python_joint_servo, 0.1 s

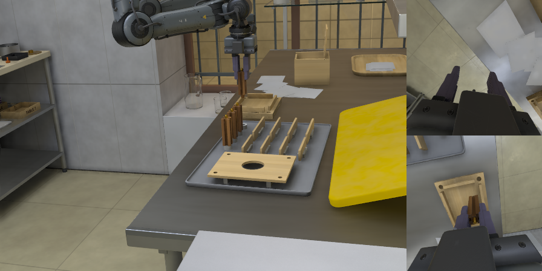R joints 2 9 -32 101 48 -102 94, 389 -148 127, -1 0 -100, -95 32 1, 21. L joints 1 -1 8 100 -6 -101 20, 436 289 142, 0 1 -100, 38 -92 0, 56. Torso joints 658. Base. Camera 264 -1773 523, -1 94 -34, 100 -2 -7
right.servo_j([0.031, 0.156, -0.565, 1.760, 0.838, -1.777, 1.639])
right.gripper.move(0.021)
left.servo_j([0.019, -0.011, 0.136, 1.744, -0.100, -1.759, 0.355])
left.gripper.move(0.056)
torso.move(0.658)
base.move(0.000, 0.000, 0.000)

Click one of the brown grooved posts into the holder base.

right.servo_j([0.098, 0.105, -0.675, 1.689, 0.840, -1.771, 1.732])
right.gripper.move(0.000)
left.servo_j([0.019, -0.012, 0.137, 1.744, -0.100, -1.759, 0.354])
